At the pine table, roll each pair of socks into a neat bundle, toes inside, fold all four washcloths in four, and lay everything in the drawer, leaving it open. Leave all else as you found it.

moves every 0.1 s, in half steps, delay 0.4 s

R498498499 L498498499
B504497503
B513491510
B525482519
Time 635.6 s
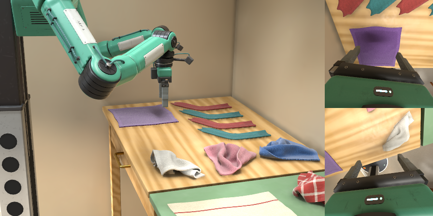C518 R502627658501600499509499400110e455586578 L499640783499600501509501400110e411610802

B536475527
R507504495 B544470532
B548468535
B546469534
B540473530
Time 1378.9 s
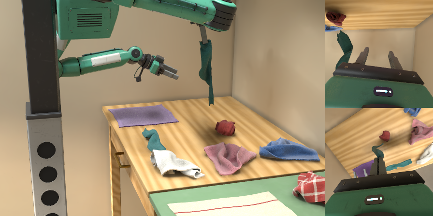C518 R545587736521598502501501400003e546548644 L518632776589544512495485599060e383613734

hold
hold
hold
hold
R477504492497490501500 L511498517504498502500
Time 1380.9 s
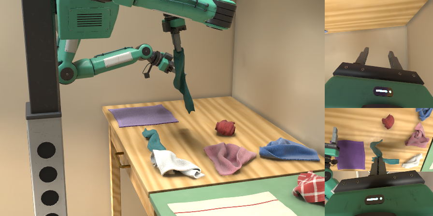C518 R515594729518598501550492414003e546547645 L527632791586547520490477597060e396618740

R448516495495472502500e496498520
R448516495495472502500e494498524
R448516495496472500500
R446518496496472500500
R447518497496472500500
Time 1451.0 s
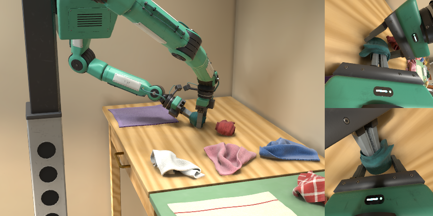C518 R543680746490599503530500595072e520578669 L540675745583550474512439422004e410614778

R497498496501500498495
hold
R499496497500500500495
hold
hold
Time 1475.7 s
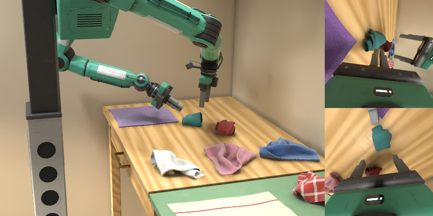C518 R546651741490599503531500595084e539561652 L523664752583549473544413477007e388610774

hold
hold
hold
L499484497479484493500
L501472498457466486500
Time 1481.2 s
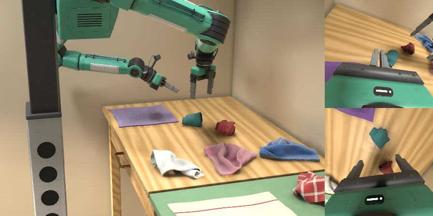C518 R542644738495599509574497568098e542560644 L519650774582556509528474408007e381607773

hold
hold
hold
R495506504502512501500 L496500507478486511500
R491516509502522501503 L494502515456470519500
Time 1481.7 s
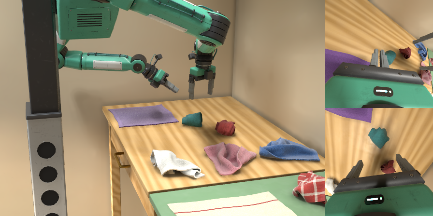C518 R542644738496599509576497565101e542560644 L518650775579560508535465413007e382608773

R488520510504526502500e491514509 L492502516448464525500
R487520511504528502500 L490502515450462530500
R488518510504528502500 L488500514454462532500
R488520510504526502500 L485498515459460535500
R488518510504526502500 L483498516464456538500
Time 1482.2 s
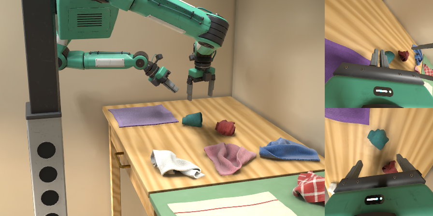C518 R540647740496599511584497554104e540563645 L517651778570571504554450432007e385610772

R488518510502528501503 L483496518469454540500
R488520510502528501500 L481494519478450541500
R487520511504526502503 L479490518487446541500e569518485
R488520510504526502500 L476488519493444539500
R489516508504526502500 L476486519499446536500
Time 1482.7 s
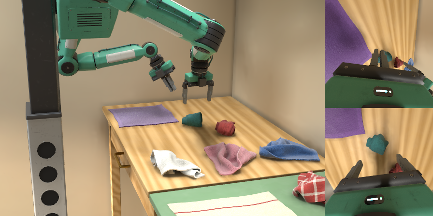C518 R538653743497599515595498531105e537568647 L514651782544590496588456480007e399615766

R493508505502516501500 L483490511502466522500
L492494502502488508500
hold
hold
R497522505501508498500
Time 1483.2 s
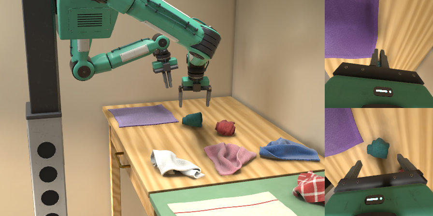C518 R535658746498598518600500509108e534573649 L509648787514599503596485526007e413619761

R494544515501516498500e476520528
R492550516500518500500
R493544512500516500500
R494542508501510498500
R494538506 L499498497
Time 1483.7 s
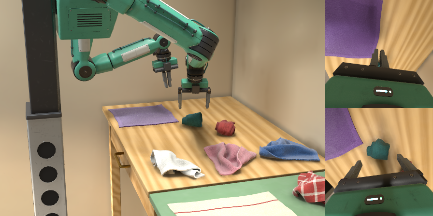C518 R535663748500598518600500503108e531575651 L508648787514599504596486526007e414619761

R497534505
R498532504500500500500
R496528503
R497524501
R498512499
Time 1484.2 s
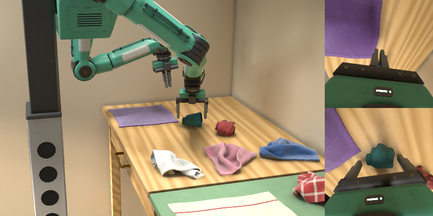C518 R534674751501598518600500496108e525581657 L508648787514599504596486526007e414619761

R499502497
hold
hold
R498498499500500500492
R498498499500500500485
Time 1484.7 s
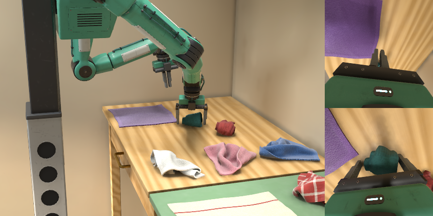C518 R534680752501598518600500496108e521583660 L508648787514599504596486526007e414619761

hold
R497498496500502500497
hold
hold
hold
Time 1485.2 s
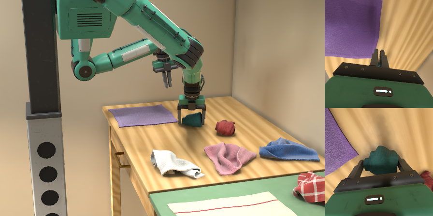C518 R534680752501598518600500496093e521583660 L508648787514599504596486526007e414619761

R498496499500500500496
hold
R499498497500500500496
hold
R499498497500500500497
hold
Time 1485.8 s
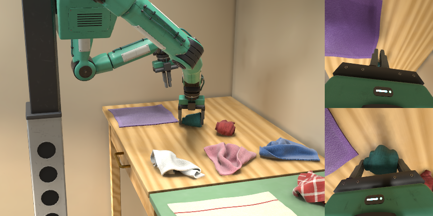C518 R533680752501598517600500495086e521583660 L508648787514599504596486526007e414619761

R498498499500500500495
hold
hold
hold
R499498497500500500497
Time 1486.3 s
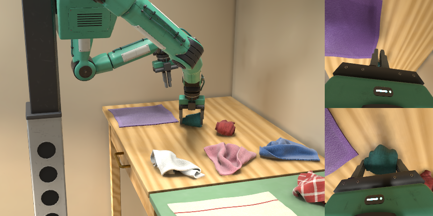C518 R534680752501599517600500495079e521583660 L508648787514599504596486526007e414619761

hold
hold
hold
R497496496500500500496
hold
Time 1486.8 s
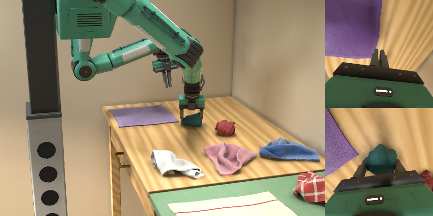C518 R534680752501599517600500495071e521583660 L508648787514599504596486526007e414619761

R499498497
hold
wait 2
R498498499502500501497
R498498499502498501492
R499498497
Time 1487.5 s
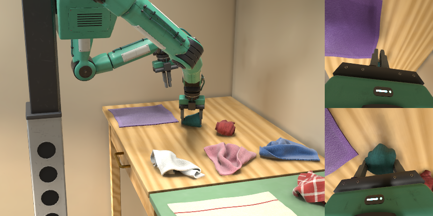C518 R534680752501599517600500495067e521583660 L508648787514599504596486526007e414619761

R501496498501500498500
hold
R501498498500500500495
R501498498
R501498498
R504498500
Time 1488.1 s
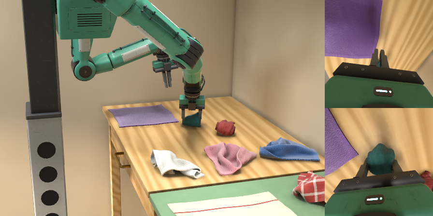C518 R534679752501598518600500495059e521583660 L508648787514599504596486526007e414619761

R507498499
R512498499
R514496499
R518496500
R521498502
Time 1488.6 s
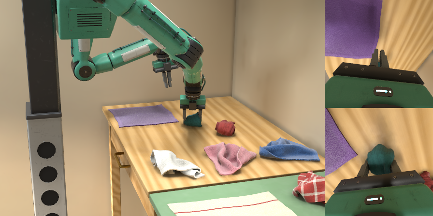C518 R535680752501598517600500495054e521583661 L508648787514599504596486526007e414619761

R524498501
R526498502e497490519
R529498502
R529496502
R516496499
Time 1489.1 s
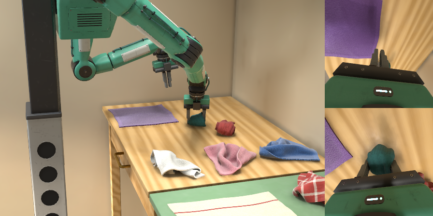C518 R540680753501598517600500495054e520582663 L508648787514599504596486526007e414619761

hold
hold
R499498497502500501510
R499498497
hold
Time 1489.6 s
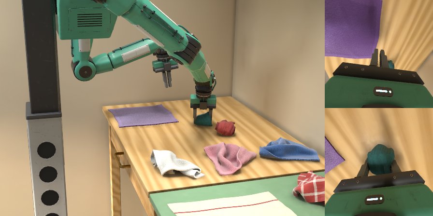C518 R546680754501598517600500495054e519581667 L508648787514599504596486526007e414619761

hold
R499498497501500498510
hold
R497498496500500500510
hold
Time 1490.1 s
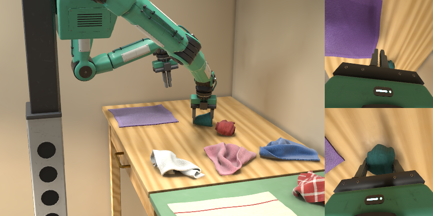C518 R546680754500598518600501495064e519581667 L508648787514599504596486526007e414619761

R499496497500500500511
hold
hold
R498488495
R499476493500500500503
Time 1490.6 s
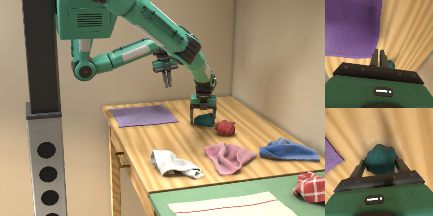C518 R546680754501598518600500495095e519581666 L508648787514599504596486526007e414619761

R498458490
R498440487
R500432487
R499434486500500500497e537470470
R492442485498494499500e533468477
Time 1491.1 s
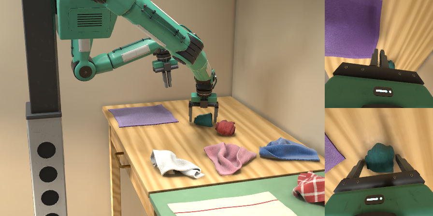C518 R546676753501598518600500495098e521580664 L508648787514599504596486526007e414619761

R485450485496486500495
R474456484496482500500
R467460480496482500500
R474472481497486501500
hold
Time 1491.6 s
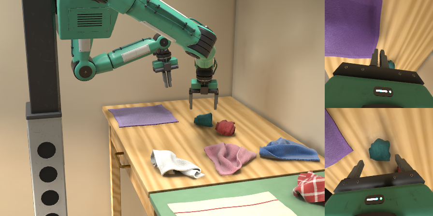C518 R545659750500599517600500500090e533572654 L508648787514599504596486526007e414619761

R497498496
hold
hold
hold
B499502500
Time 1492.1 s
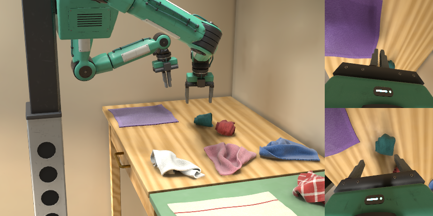C518 R541653747499599515600500510090e536569650 L508648787514599504596486526007e414619761

B494510501
B485523501
B477535502
B473542502
B473543503
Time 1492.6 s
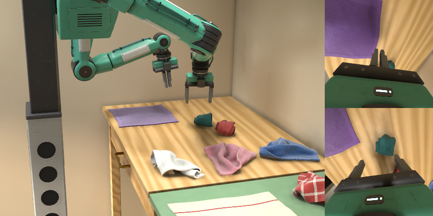C518 R540654748498599515600500510090e534569652 L508648788513599504596486526007e412619763

B476538502
B483527502
B492512501
hold
hold
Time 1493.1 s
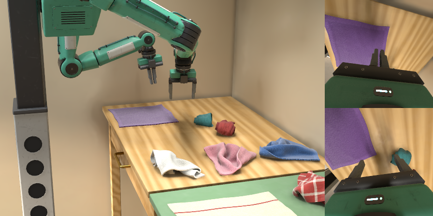C518 R521653765499599514599499511090e520569666 L489648805514599504595486527007e397619776

hold
hold
R490496506
hold
hold
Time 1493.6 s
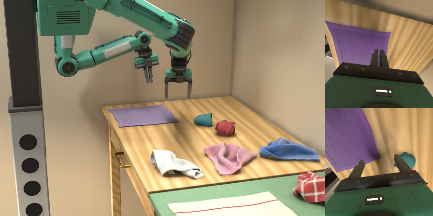C518 R519654767498599515599500511090e514569671 L486648807513599504595486527007e391619781

hold
hold
R494528490492492502478 L519522510499500506509
R491558482486484506460 L540548523496500512518
R494566481482480509462 L549556526496500516500
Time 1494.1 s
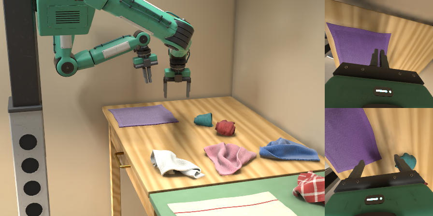C518 R517653768499599514599500511090e514569672 L485648808514599504595486527007e391619781

R497558485483482507477 L545552522496502516508
R495546488486486504500 L536548517497502514500
R496538491492492502500 L528544515497500514507
R499532493 L519540510498500512500
R498530495 L515536506497500510500
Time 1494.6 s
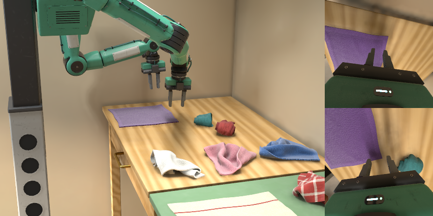C518 R517667765493600502597507523040e507574679 L495659814503600501596497527033e404618785

R498526495 L510534503499500506500
R499520497 L505532503
R499512497 L502530501500500500500
R497506496 L500528500
L500524500
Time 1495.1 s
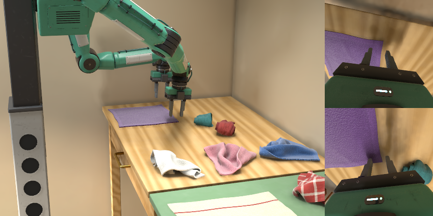C518 R517676764492600498596509526040e501578685 L500671817492600498596508526040e416616788

R499498497 L500520500
L501510498
hold
hold
hold
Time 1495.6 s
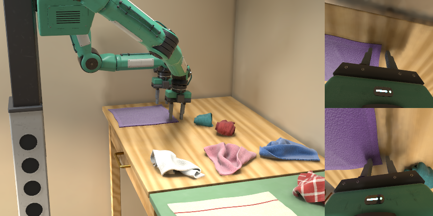C518 R517678764492600498596508526040e500579685 L501679818492600498596509526040e417616788

L498498499
hold
R499500497 L498500499
R498502499 L499502497
R496502498 L499502497
R497502496 L499502497
R497502496 L496502498
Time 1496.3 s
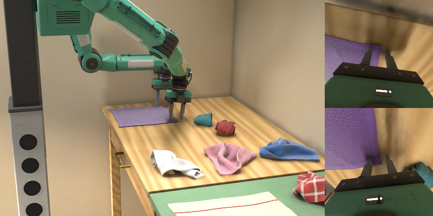C518 R517679764492600498596508526040e500579686 L501680818492600498596509526040e417616788

R496502498 L496504498
R496502498
R496504498500500500497 L499502497500500500497
R495504497 L497504496
R493504496 L495502497500500500497
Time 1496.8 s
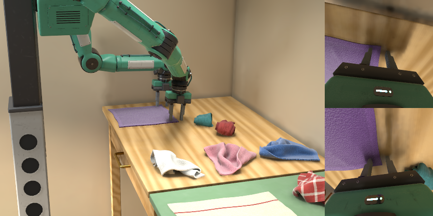C518 R517680764492600498596508526040e499580686 L501681818492600498596508526040e417616787

R491504495499500502497 L493502496
R489502494 L491502495500500500497
R487502495499500502497 L488502496
R485502494 L488502496500500500497
R487502495502498501497 L488502496
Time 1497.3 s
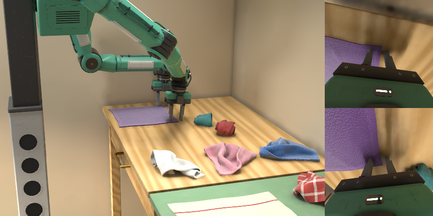C518 R517680764492600498596508526035e499580686 L500681817492600498596508526034e417616787

R489502494 L490502497500500500497
R491502495499500502497 L491502495
R491502495 L491504495500500500497
R491502495500500500497 L490502497
R489502494 L490502497500500500497
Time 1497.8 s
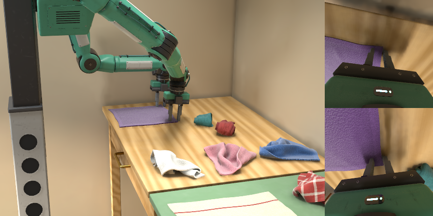C518 R514680763492600498596508527029e499580685 L499681817492600498596508526024e415616787

R492500494500500500497 L488504496
R493502496 L491504495502500501497
R496502495500500500497 L493502496
L495504497500500500497
R499502497500500500497
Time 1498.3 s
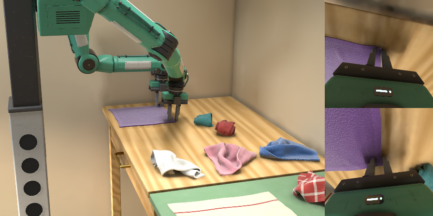C518 R513680763492600498596508526021e500581684 L497681817492600498596508526018e414616787

L496504498500500500497
R499502497500500500497
L498504499500500500497
R501502498500500500497
L498504499500500500497
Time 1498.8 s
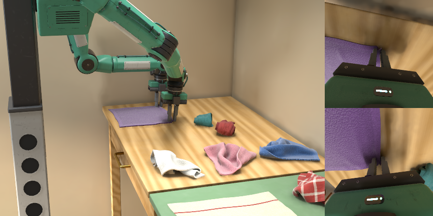C518 R512680763492600498596509527015e500581684 L496681816492600498596508526011e413617786

R502504496500502500497
hold
R502502496501500498500
hold
L498504499502500501507
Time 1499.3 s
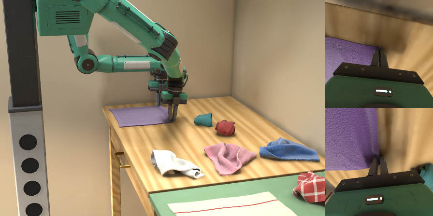C518 R512680763491600498596509526005e499581684 L496681816492600498596508526004e413617786

hold
hold
hold
hold
R496490495499500497500 L493490496501500498500
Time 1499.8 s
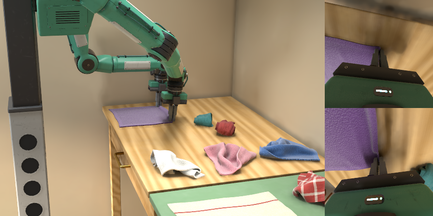C518 R512680763491600498596509526005e500581684 L496681816491600498596509526004e413616786

R492474494500500496500 L488474496500500496500
R488464493502500496497 L484464496
R486462492502500496500 L480462494502500496500
R480464494500500496500 L480464491502500496500
R479464493500500496500 L477464492502500496500
R477462492501500494500 L475462491501500494500
R473460490503500490507 L472460492502500492500
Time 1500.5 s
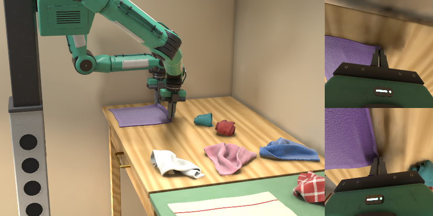C518 R510675762494600498596507526004e504579679 L494676816494600498596506526004e408617786

R467460489503500490500e520482483 L469460490503500490500
R464462490503500490500e517480489 L465460488503500490500
R464466490503500490500 L462466487503500490500
R463472489501500489500 L461472488503500490500
R463478489502500488500 L463478489502500488500
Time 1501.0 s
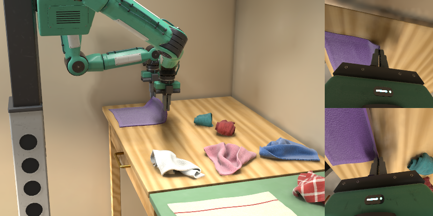C518 R504665760500600500597500526004e509575673 L488666814500600500596500526004e398619784

R463482489504500484500 L464482487504500484500
R461486488505500482500 L461486488505500482500e436494484
R461488488505500482500 L461488488505500482500e434492483
R461492488504498484500 L461490488504500484500e436488480
R463494489504498484500 L461494488504500484500
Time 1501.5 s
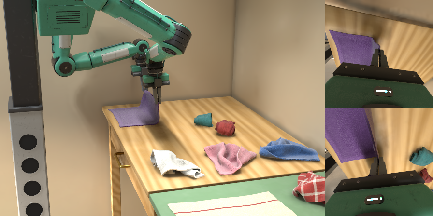C518 R494657758510599503596489526004e511573671 L478658811511599502596489526004e383618779

R463500489505500482500 L461500488505500482500
R460506490505500478500 L462506487506500480500
R458512489505500478500 L461512488507500479500
R458516489504500480500 L461516488507500479500
R463518489506500480500 L461518488506500480500
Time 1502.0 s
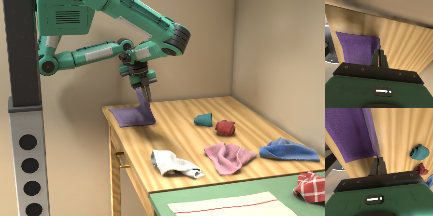C518 R484655755526596507593473525004e510575673 L468656809526596506593473525004e364614772

R464520490506500480500 L465520488506498480500
R467524489505500482500 L467524489505498482500
R465528488504498484500e471522521 L467526489504500484500
R467530489503498486500e468524517 L467530489503500486500
R468532492503500486500e460538503 L469532490505500487500
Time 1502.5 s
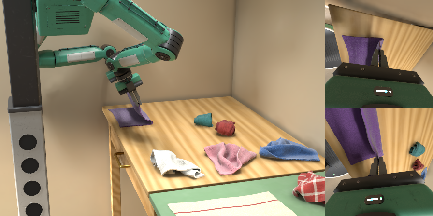C518 R474659753542590511587457524004e504580677 L459660806542590511587457523004e350608764

R472532492505500487500e456548490 L472530492505500487500
R476528490505500487500e457548484 L475528491503500486500
R480524491503500490500e461540484 L480524491503500490507
R483520493501500494500e468530488 L483520493
R485518494e474524489 L487516495502500496500
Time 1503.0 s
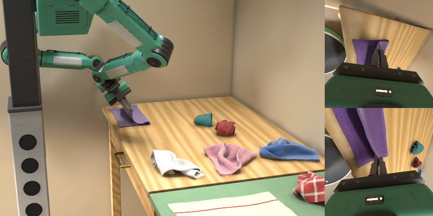C518 R465668751555582515579443522004e493590680 L450669803555582515579443522003e337600757

R487516495502500496500e476522490 L487516495
R489514494e479520489 L489514494500500496500
R491510495502500496500e481516490 L491510495
R495504497e488510493
R496500498 L497500496
